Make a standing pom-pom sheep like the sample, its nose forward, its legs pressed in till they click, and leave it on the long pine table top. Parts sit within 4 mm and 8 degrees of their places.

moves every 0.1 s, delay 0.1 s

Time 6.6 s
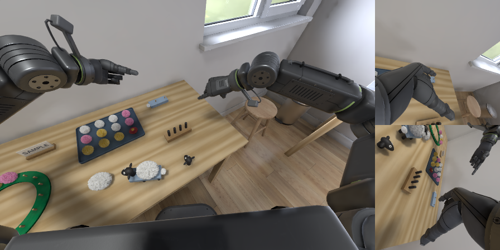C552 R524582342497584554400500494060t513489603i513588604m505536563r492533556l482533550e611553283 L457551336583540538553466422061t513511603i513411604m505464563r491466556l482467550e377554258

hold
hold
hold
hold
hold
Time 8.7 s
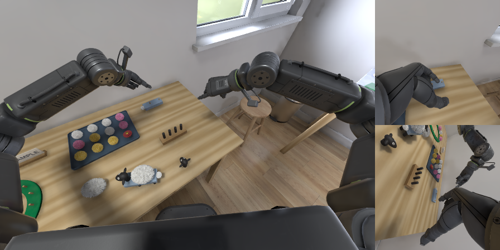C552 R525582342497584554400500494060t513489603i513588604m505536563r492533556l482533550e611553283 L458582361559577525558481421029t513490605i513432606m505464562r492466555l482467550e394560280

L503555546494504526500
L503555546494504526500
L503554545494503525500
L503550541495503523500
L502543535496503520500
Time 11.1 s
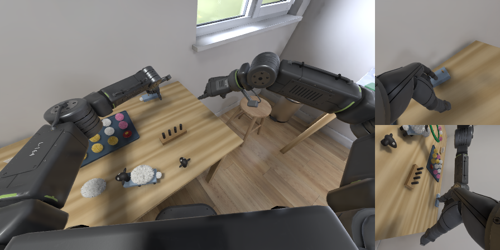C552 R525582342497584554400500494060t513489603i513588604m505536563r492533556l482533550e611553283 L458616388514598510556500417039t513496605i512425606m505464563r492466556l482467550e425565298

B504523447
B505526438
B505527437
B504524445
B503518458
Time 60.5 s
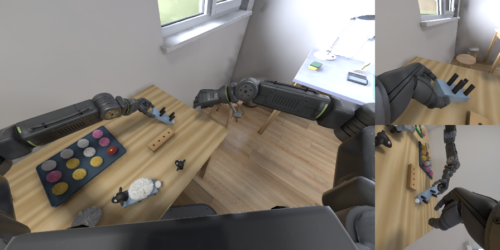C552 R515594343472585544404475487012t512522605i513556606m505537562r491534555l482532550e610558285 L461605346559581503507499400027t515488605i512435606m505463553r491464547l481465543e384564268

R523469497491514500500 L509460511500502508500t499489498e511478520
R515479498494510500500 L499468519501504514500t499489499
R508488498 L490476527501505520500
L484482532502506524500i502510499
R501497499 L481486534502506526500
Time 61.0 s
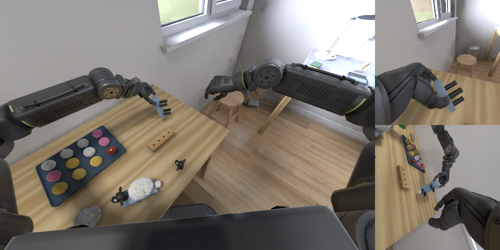C552 R525582341480590538404475509012t512522605i513556606m505537562r491534555l482532550e614551279 L463590353547588502503500400028t514489605i511435605m505463553r491464547l481465543e390555277

L480488535502507526500
L480489534502507527500
L480489534502506527500
L480489534502506527500
L479490535502506527500
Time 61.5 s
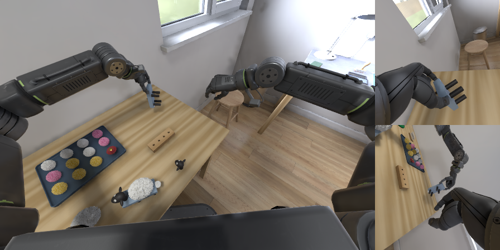C552 R525581341481591538404475510012t512522605i513556606m505537562r491534555l482532550e615551279 L455586367514599501494502400027t514488605i512435605m505463553r491464547l481465543e399548286

L479490535502506527500e532483522
L479491534502506527500e533484521
L481491532502506525500t499490499
L483492528502506522500
L487494522502504517500
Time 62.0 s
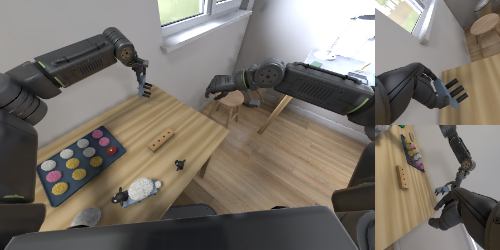C552 R525582341481591538404475510012t512522605i513556606m505537562r491534555l482532550e614551279 L446583380480598503485500401027t513488605i512435605m505463553r491464547l481465543e410543293

L490496515502503513500
L494498508
hold
hold
hold
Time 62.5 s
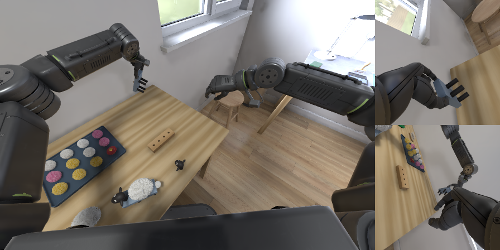C552 R525582341480591538404475510012t512522605i513556606m505537562r491534555l482532550e614551279 L443581385466594506481499402027t513488605i512435605m505463553r491464547l481465543e414542295

hold
hold
hold
L499499499
R499499499 L498499499
hold
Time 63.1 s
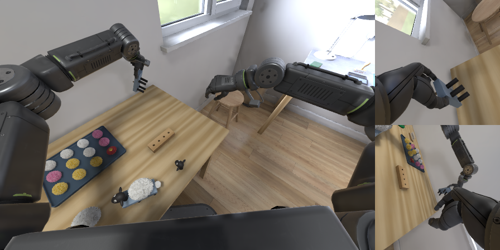C552 R525582341480591538404475510012t512522605i513556606m505537562r491534555l482532550e615551279 L443581386466594506481499402027t513488605i512435605m505463553r491464547l481465543e414542295

hold
hold
hold
B499498502
B498493508
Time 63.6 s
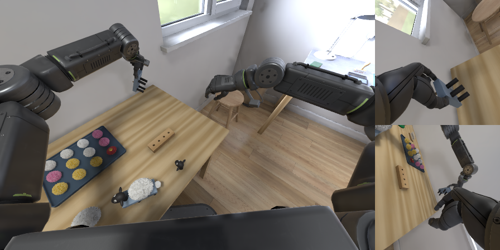C552 R525582341480591538404475510012t512522605i513556606m505537562r491534555l482532550e614551279 L442581386466594506481499402027t513488605i512435605m505463553r491464547l481465543e414542295

B496485518
B494477529
R502499498500500500500 B492469538
B490462547
B489455555
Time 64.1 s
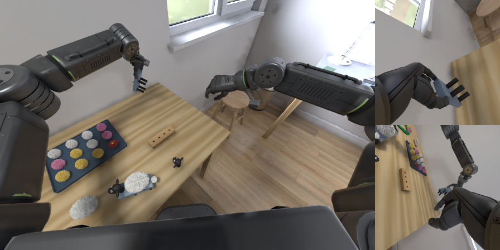C552 R525581341481591538404475510012t512522605i513556606m505537562r491534555l482532550e614551278 L442582386466594506481499402027t513488605i512435605m505463553r491464547l481465543e414542297

R501500499 B487448563
B487443569
B486439574
B486435578
B485432582
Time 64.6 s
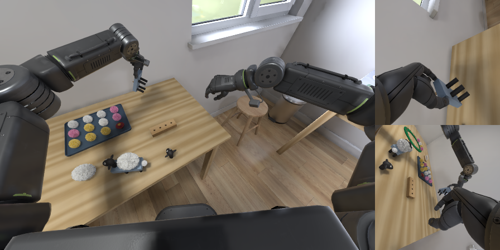C552 R525582341481591538404476510012t512522605i513556606m505537562r491534555l482532550e615551279 L442582386466594506481499402027t513488605i512435605m505463553r491464547l481465543e415542295

B485431585
B484430586
B484430585
B485431583
B486434580
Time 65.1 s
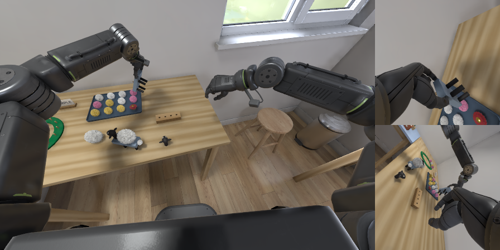C552 R525582342481591538404475510012t512522605i513556606m505537562r491534555l482532550e614551280 L442581386466594506481500402027t513488605i512435605m505463553r491464547l481465543e414542295

B486437577
B486441572
B487446566
B488452559
B490458551
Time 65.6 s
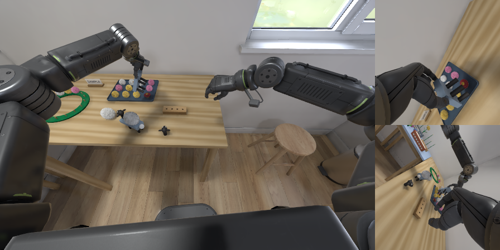C552 R525582342481591538404475510012t512522605i513556606m505537562r491534555l482532550e614551280 L442581386466594506481500402027t513488605i512435605m505463553r491464547l481465543e414542295

B491465543
B493473534
B495481524
L498499498 B497489514
hold
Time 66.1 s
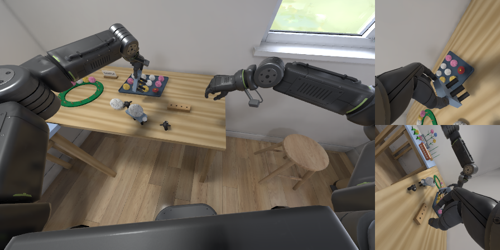C552 R524582341481591538404475510012t512522605i513556606m505537562r491534555l482532550e613551279 L442581386466594506481499402027t513488605i512435605m505463553r491464547l481465543e413542296

hold
hold
Lt499490499
hold
hold
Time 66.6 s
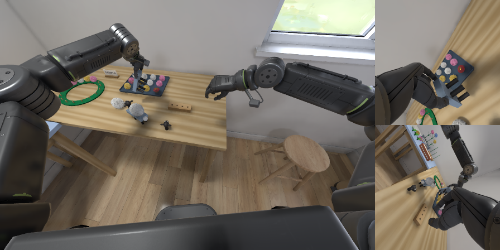C552 R525582341481591538404475510012t512522605i513556606m505537562r491534555l482532550e615551279 L442582386466594506481499402027t512488605i512435605m505463553r491464547l481465543e414542295

hold
hold
L498508499
L497518499
L494533500
L493543500
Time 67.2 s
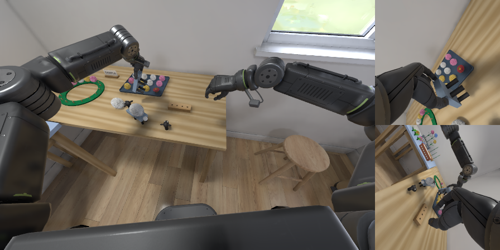C552 R525582341481591538404475510012t512522605i513556606m505537562r491534555l482532550e614551279 L442585386466594506481499402027t512488605i512435605m505463553r491464547l481465543e414544295

L492547500
L495545499501500500500
L505535497
L517526495e509509505
L527518494e514506507
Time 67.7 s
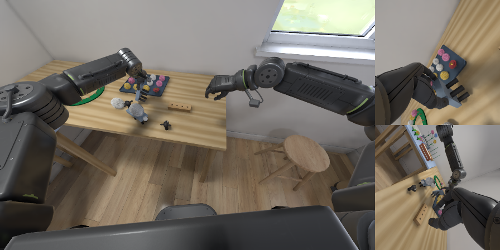C552 R525582341481591538404475510012t512522605i513556606m505537562r491534555l482532550e614551279 L440600386466594506481500402027t512488605i512435605m505463553r491464547l481465543e413551295

L532514493
L533514493
L533518493
L530522493t502490499
L526524494
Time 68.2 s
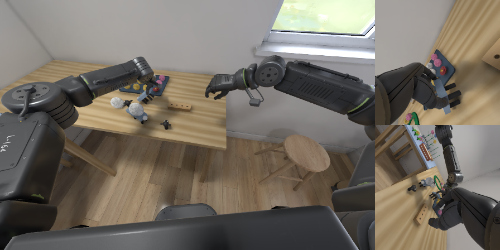C552 R525581341481591538404475510012t512522605i513556606m505537562r491534555l482532550e614551280 L453606384466594507481500402027t512488605i512435605m505463553r491464547l481465543e419554298

L521523495
L517520495
L512516496
L509513496500500499500
L506509497
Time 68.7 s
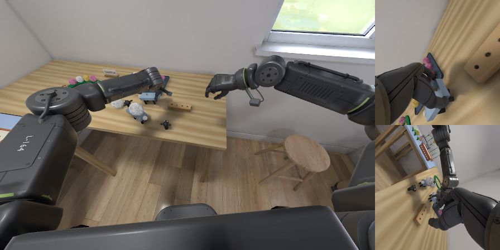C552 R525581341481591538404475510012t512522605i513556606m505537562r491534555l482532550e614551279 L460614382466594506481500402027t513489605i512435605m505463553r491464547l481465543e423557299

L503504498
hold
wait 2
Lt500495499i501505499
Lt500499500i500500501
Lt500501500i500499500
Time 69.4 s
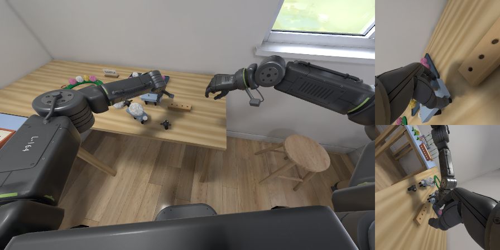C552 R525581341481591538404475510012t512522605i513556606m505537562r491534555l482532550e614551279 L462616382467594506482500402028t513489605i512434605m505463553r491464547l481465543e424559299

Lt500502500i500499500
Lt500502500i500498499
Lt500503500i500497500
Lt500506500i500493500m500501503r500501503l501502502
Lt500504500m500500505l500501502
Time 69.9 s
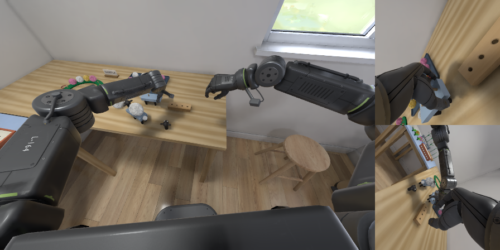C552 R525581341481591538404475510012t512522605i513556606m505537562r491534555l482532550e614551279 L462616382467594506481500402035t512493605i512429605m505463554r491464548l482465543e424559299

Lm500500505r501502504l500501503
Lm500500505r500501505
R495502499498500500500t500496500i499504500 L500495499t500502500i500498500m500500504r500500503l501502503
R487506499495499501500t500491500i499510500 L500486499m500500503r500499503l501502503
R475512500491499501500 L498476502t500506500i500494500m500500502r500500502
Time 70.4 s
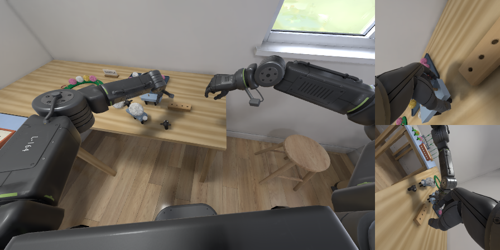C552 R524581341480591536404475510018t512518605i512560606m505537562r491534555l482532550e613551280 L462615382467594506481500402041t512497605i512424605m505463561r492466553l482468548e424558299

R461519500486498502500e472504531 L493470509501501500500e502485502
R450526500481498503500e463507538 L484469519502502499500l500500501e502485501
R442530500478497503500 L472472531503504499500r500500501
R438533501476497503500 L460477535504505498500l500499501
R437533501476497503500 L451481531505507498500
